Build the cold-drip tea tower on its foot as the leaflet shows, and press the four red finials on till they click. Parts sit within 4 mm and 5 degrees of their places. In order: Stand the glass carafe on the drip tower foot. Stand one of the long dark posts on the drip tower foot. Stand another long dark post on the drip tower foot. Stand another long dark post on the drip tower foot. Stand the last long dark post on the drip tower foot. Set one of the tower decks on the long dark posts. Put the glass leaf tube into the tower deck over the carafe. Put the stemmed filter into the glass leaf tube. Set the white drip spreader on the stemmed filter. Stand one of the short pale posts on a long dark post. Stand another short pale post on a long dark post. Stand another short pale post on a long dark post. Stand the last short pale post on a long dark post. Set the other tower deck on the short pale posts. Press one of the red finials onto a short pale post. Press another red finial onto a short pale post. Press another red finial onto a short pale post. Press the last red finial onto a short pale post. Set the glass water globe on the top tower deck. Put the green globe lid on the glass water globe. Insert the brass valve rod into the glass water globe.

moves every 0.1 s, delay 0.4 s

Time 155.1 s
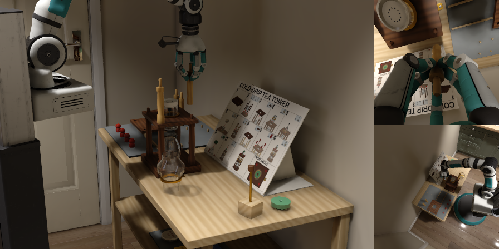C519 R507604695500600501572499569016t500484645i515495645m510513646r491513645l485495645e425492660

R500506472
R500510485t500520486i474508481m483476479r516476479l526509480
R500507494t500518489i477507485m484479483r514478483l523508484
Rt500516490i480506487m486481485r512481485l521507486
Ri479506486r513480485
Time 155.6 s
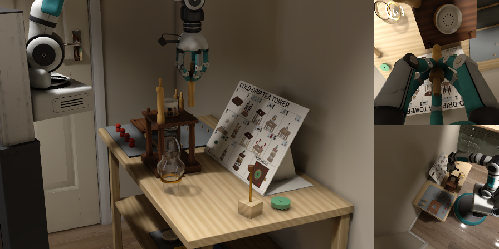C519 R508600669499600500571500570016t500484645i515495645m510513646r491513645l485495645e420489652

hold
hold
hold
R499500500
R499500501
hold
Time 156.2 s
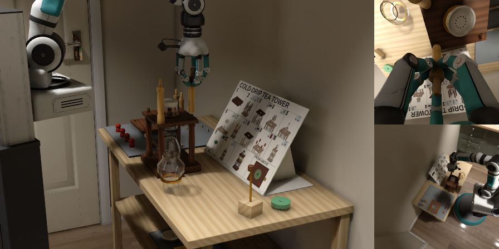C519 R508603665499600500571501570017t500484645i516495645m510513646r490513646l485495645e421490651

hold
R499499499
hold
R499500499
R499502499
R500504499
R500505499
R500504499
R499504499
